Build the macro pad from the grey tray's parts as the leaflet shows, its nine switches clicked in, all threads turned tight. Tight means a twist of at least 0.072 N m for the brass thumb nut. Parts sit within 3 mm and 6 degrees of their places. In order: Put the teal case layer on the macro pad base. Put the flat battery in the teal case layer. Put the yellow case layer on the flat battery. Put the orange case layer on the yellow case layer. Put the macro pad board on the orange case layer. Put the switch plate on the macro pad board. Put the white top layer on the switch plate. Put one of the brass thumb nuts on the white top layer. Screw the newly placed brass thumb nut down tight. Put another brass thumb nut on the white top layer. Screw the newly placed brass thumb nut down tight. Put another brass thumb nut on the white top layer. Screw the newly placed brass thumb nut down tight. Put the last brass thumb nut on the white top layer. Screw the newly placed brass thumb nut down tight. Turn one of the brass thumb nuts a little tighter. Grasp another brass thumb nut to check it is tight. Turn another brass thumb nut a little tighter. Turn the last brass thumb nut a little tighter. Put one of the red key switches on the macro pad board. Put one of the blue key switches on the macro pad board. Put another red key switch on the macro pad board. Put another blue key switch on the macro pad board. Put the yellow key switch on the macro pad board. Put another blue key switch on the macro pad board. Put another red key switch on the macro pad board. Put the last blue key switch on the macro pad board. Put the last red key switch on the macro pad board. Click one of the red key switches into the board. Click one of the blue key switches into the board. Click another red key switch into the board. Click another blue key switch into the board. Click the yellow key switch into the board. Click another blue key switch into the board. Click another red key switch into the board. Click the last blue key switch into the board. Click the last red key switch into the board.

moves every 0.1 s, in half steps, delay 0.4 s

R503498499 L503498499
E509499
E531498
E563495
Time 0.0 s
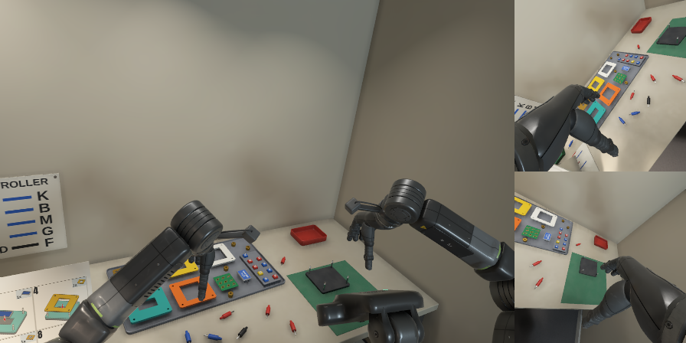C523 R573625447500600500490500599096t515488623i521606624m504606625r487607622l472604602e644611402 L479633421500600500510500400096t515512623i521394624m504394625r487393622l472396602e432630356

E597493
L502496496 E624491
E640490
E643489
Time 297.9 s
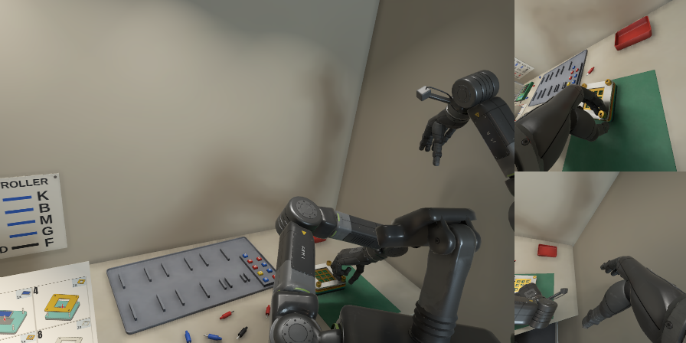C523 R620571488500600500515500599096t515488623i521606624m504606625r487607622l472604602e652576418 L586682493500600500584500445020t515470624i524435626m506435625r490460566l479461560e534614459

L468498501
L484498491
L495498490
Lm500499499
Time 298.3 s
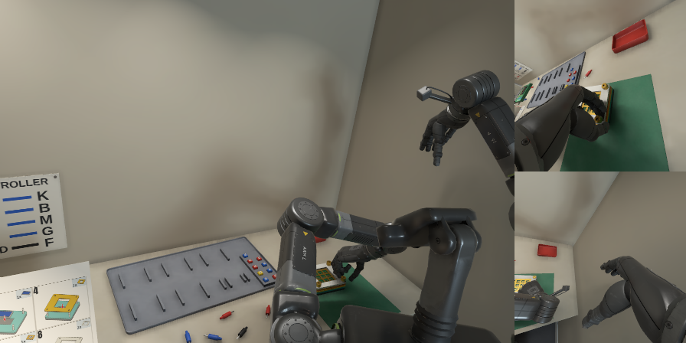C523 R621571488500600500515500599096t515488623i521606624m504606625r487607622l472604602e652576418 L586682496500600500583500445019t515470624i524437625m506436626r490460566l479461560e535615459

Lt496497499
Lm500499500
Lt495497499
L494498494t495496499
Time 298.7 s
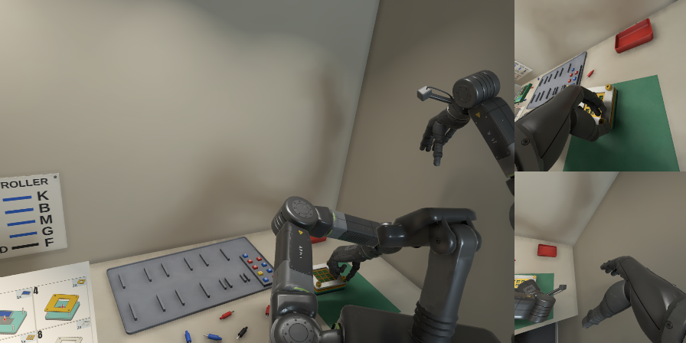C523 R621571488500600500515500599096t515488623i521606624m504606625r487607622l472604602e652576418 L583682495500600500583500445021t518472625i524436625m506437626r490460566l479461560e531615459

L490498486t495496499
L486498485
L483498488t495494499
L490498484
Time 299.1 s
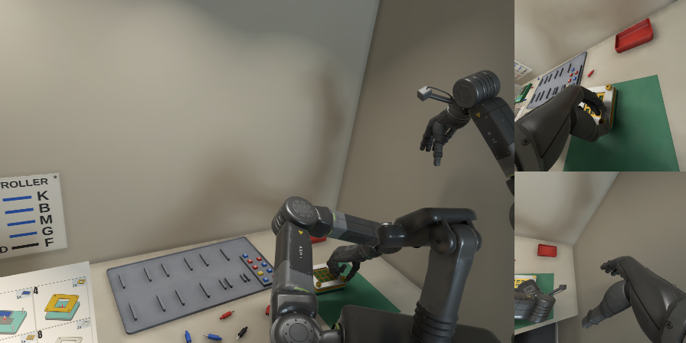C523 R621571488500600500515500599096t515488623i521606624m504606625r487607622l472604602e652576418 L583682495500600500583500445021t517472625i524436625m506436625r490460566l479461560e531615459

L509498471t499494499e509490497
L521498473t502497499e520494498
L518496491t503502500
L511498505t503503501
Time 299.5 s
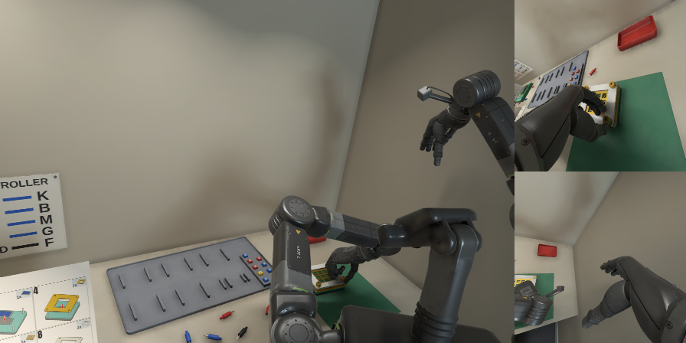C523 R621571488500600500515500599096t515488623i521606624m504606625r487607622l472604602e652576418 L581682493500600500583500445020t512471624i524436625m506436625r490460566l479461560e529614459

L515498511t502503501
L519498514i500503500
L515498519
L511498520i500505499
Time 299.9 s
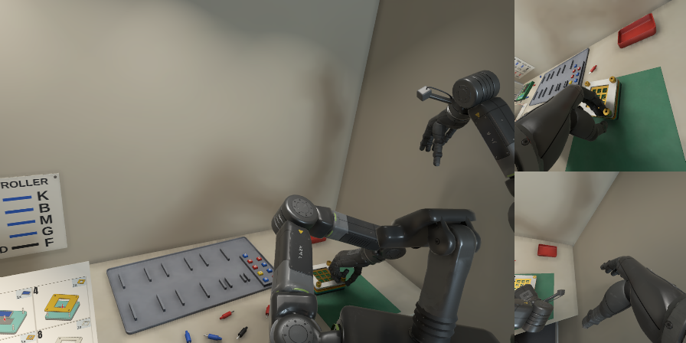C523 R621571488500600500515500599096t515488623i521606624m504606625r487607622l472604602e652577418 L584682490500600500583500445018t513468624i524434626m506436625r490460566l479461560e531613459

L512498516i500502499
L501498511m501503499
L478498510i500499500m501504499
L465498506m500504499
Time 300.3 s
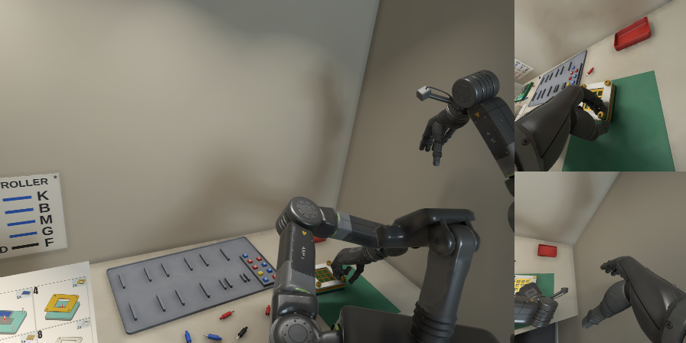C523 R620571488500600500515500599096t515488623i521606624m504606625r487607622l472604602e652577418 L586682493500600500583500445020t515470624i524436626m506434626r490460566l479461560e534614459

L474496496m500501500
L488496486
L491498482m500499500
L486498483
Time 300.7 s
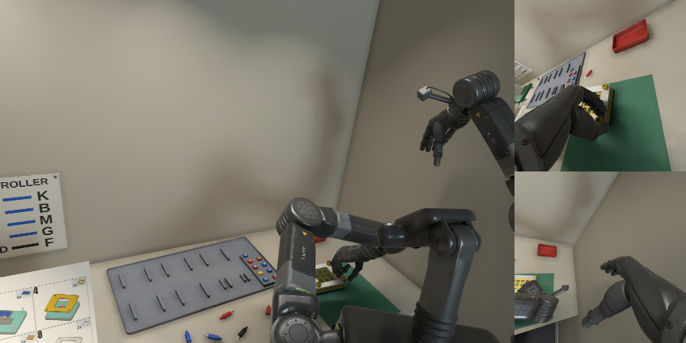C523 R621571488500600500515500599096t515488623i521606624m504606625r487607622l472604602e652577418 L585682496500600500583500445018t515470624i524437625m507436625r490460566l479461560e534615459

L483498488t496496499
L491498482e494494498
L509498471t497494498e511492497
L519498472
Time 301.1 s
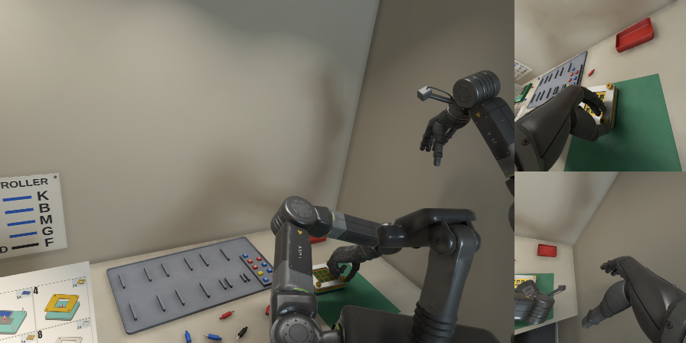C523 R621571488500600500515500599096t515488623i521606624m504606625r487607622l472604602e652577418 L583682494500600500583500445021t518473625i524437625m507437625r490460566l479461560e531615459

L516498490t501500500
L513498506
L517498512
L519498514
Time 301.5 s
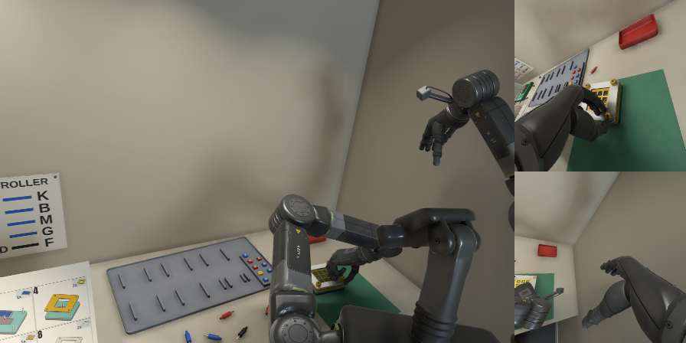C523 R620571488500600500515500599096t515488623i521606624m504606625r487607622l472604602e652576418 L583682490500600500583500445017t514469624i524437625m507436625r490460566l479461560e530613459

L513498519
L509498519t500501500i499504499
L512498516i500502500
L503498511i500500501
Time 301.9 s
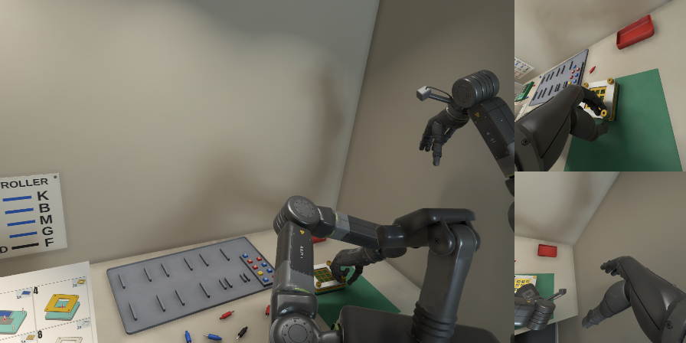C523 R620571488500600500515500599096t515488623i521606624m504606625r487607622l472604602e652576418 L585682491500600500584500445020t515470624i524433626m507436625r490460566l479461560e533614459

L480498511i500499500m500503499
L467498506
L474496496m500501500
L488496486
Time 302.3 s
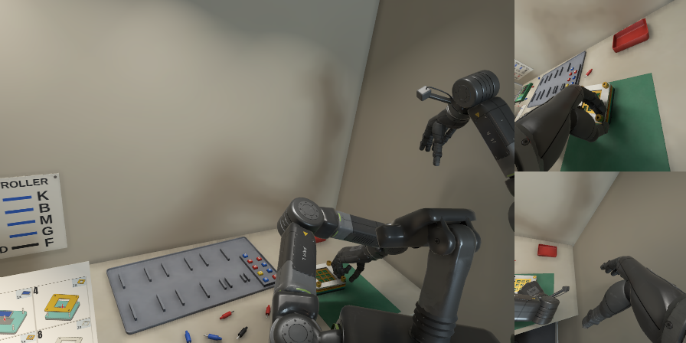C523 R620571488500600500515500599096t515488623i521606624m504606625r487607622l472604602e652576418 L587682495500600500583500445020t514470624i524437625m506434626r490460566l479461560e535615459

L491498482t499497500
L486498483t497497500
L483498486t497496499
L492498491t497494499
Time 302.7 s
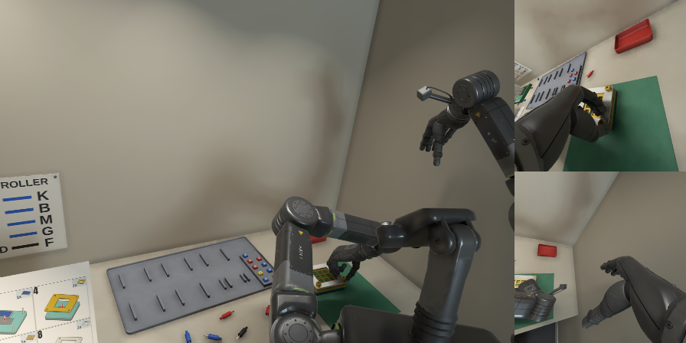C523 R621571488500600500515500599096t515488623i521606624m504606625r487607622l472604602e652576418 L583682496500600500583500444021t517473625i523436625m506437625r490460566l479461560e532615459

L511498497t498494499
L521498500t499494499e526496498
L517498499t500495499e520496498
hold
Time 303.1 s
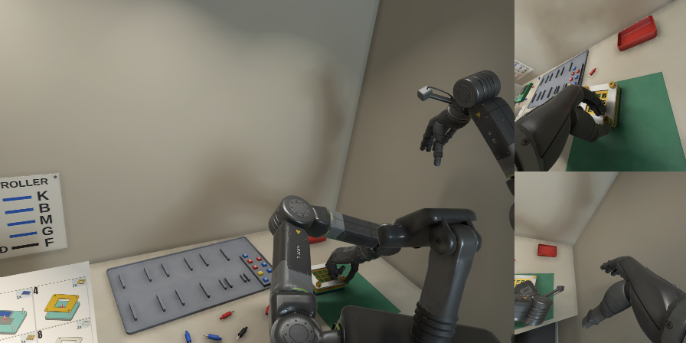C523 R621571488500600500515500599096t515488623i521606624m504606625r487607622l472604602e652576418 L581682493500600500583500445022t515473625i523436625m506437625r490460566l479461560e529614459

hold
L498496499t501502500
Lt502503500
hold
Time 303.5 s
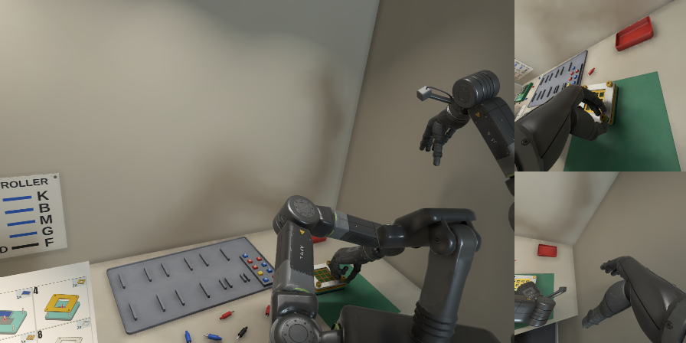C523 R621571488500600500515500599096t515488623i521606624m504606625r487607622l472604602e652576418 L584682493500600500583500445017t513468624i523436625m506437625r490460566l479461560e532614459

hold
hold
L496498480
L495496467
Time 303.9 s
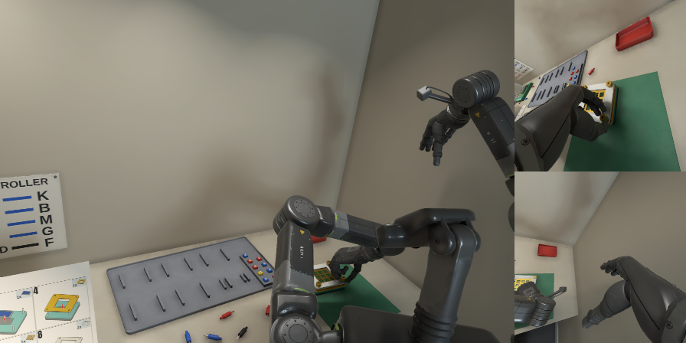C523 R621571488500600500515500599096t515488623i521606624m504606625r487607622l472604602e652576418 L584682493500600500583500445018t515469624i523436625m506437625r490460566l479461560e532614459

L496496478
L501498498
L512498510i500503500
L519498512
L517498518
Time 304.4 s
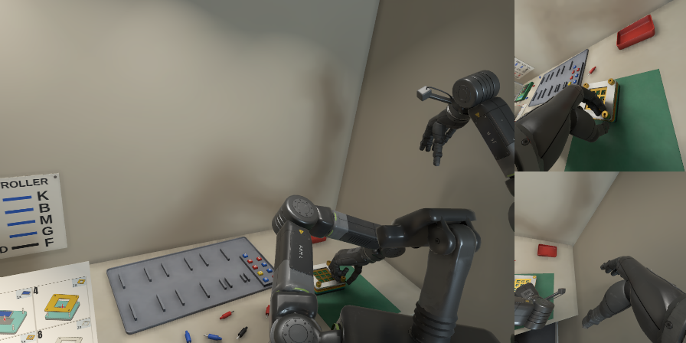C523 R621571488500600500515500599096t515488623i521606624m504606625r487607622l472604602e652577418 L584682490500600500583500445020t515470624i524435625m506437625r490460566l479461560e531613459

L511498520i500505499
L509498518m500501500
L510498514i500501500
L490498512i500499500m500502499
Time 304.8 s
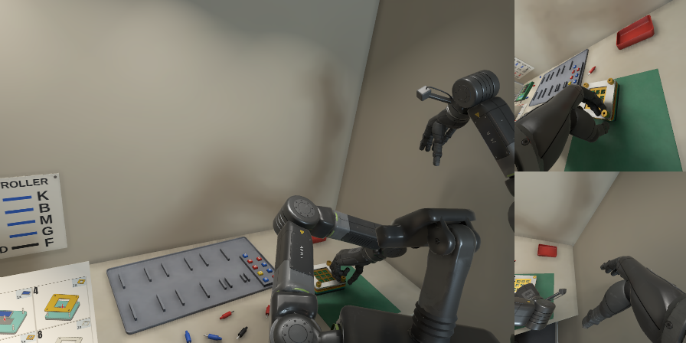C523 R620571488500600500515500599096t515488623i521606624m504606625r487607622l472604602e652576418 L585682491500600500584500445020t515470624i524433626m506437625r490460566l479461560e533614459

L470498510m500503499
L468498501
L482498490i500499500m500501500
L490498484t498498500m500499500
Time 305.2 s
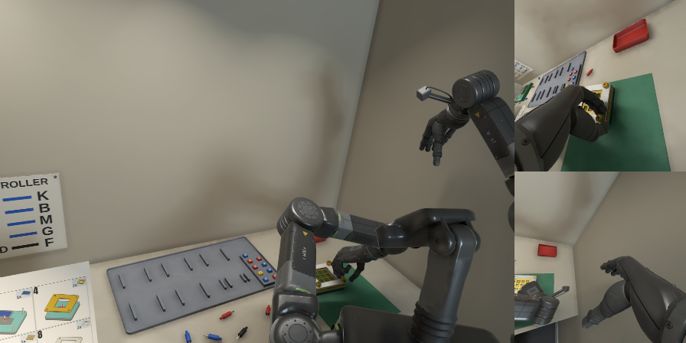C523 R620571488500600500515500599096t515488623i521606624m504606625r487607622l472604602e652577418 L587682495500600500583500445019t515470624i524438625m506434626r490460566l479461560e535615459

L489498482m500499500
L484498485t495497500
L483498486t495495499e492490498
L498498479t496494499e503490497
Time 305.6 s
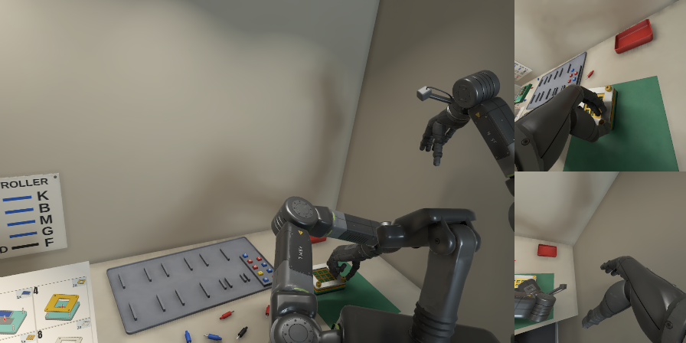C523 R621571488500600500515500599096t515488623i521606624m504606625r487607622l472604602e652576418 L583682496500600500583500444021t518472624i524437625m506437625r490460566l479461560e531615459

L516496469t498493499e515496498
L521498479t501497500
L515498498t502501500
L513498512
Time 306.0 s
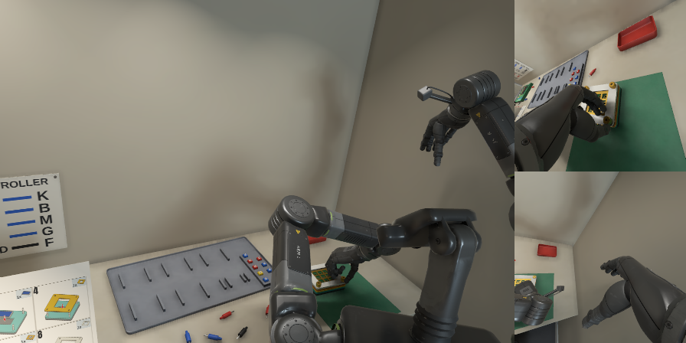C523 R621571488500600500515500599096t515488623i521606624m504606625r487607622l472604602e652576418 L581682493500600500583500445023t514474625i524436625m506436625r490460566l479461560e529614459

L517498512
L516498515t501501500i499503500
L511498520
L509498519i499504499
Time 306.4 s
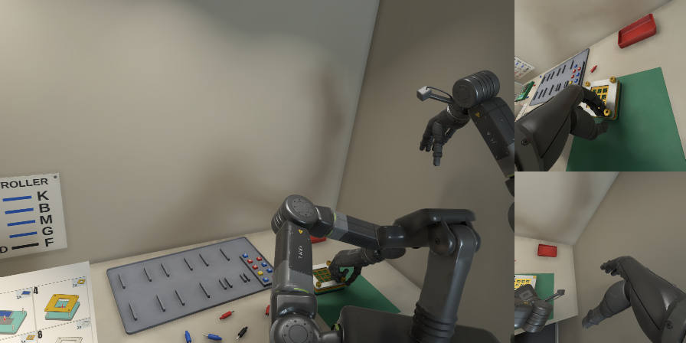C523 R621571488500600500515500599096t515488623i521606624m504606625r487607622l472604602e652577418 L584682490500600500583500445018t514468624i524435626m506436625r490460566l479461560e531613459

L509498513i500500499
L491498510i501499500m500503499
L470498510
L468498501
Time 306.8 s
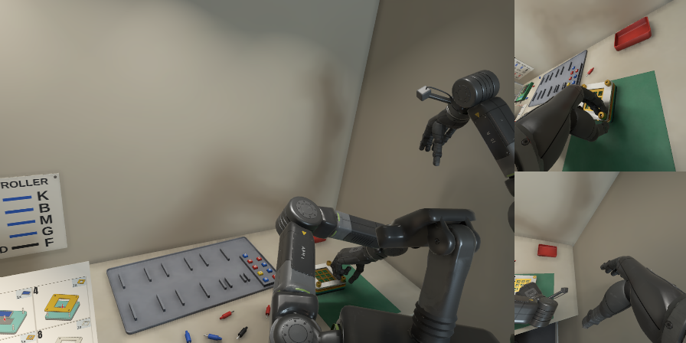C523 R620571488500600500515500599096t515488623i521606624m504606625r487607622l472604602e652577418 L586682493500600500583500445020t515470624i523436626m506434626r490460566l479461560e534615459

L482496490
L490496484m500499501
L488498484t497498500
L484498485t496497499
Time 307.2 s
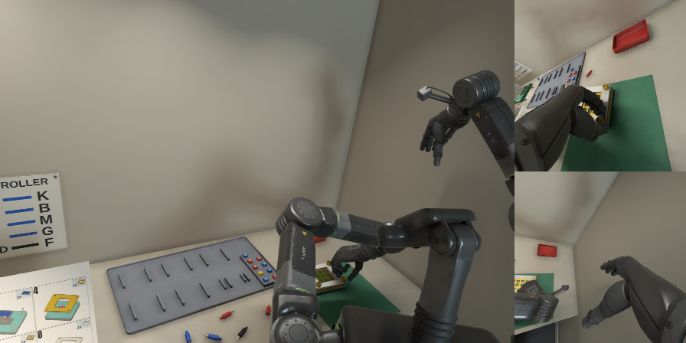C523 R621571488500600500515500599096t515488623i521606624m504606625r487607622l472604602e652577418 L585682496500600500583500445019t515470624i524436625m506437625r490460566l479461560e533615459

L483498486t495495499
L499498477e501494498
L514498469t498494499e518492497
L519498479e520496498
